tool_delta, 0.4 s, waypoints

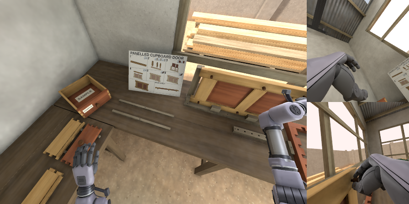R 730 459 353, 58 51 64, 80 -50 -33, 9, tips 14 33 124, 21 59 126, 5 55 126, -12 43 56, -28 40 51. L -271 580 150, -5 17 98, 1 98 -17, 62, tips 15 -8 124, 24 -85 125, 5 -86 125, -14 -86 122, -36 -86 109. Base. Head -3 54. Camera 752, 0 81 59, 100 0 0

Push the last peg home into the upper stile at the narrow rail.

R482491480500500500511t500493500i501507499m500509500r500499503l500499502 L500500500500500500501t500500500i500500500m500500500r500500500l500500500 B500500500 E499500
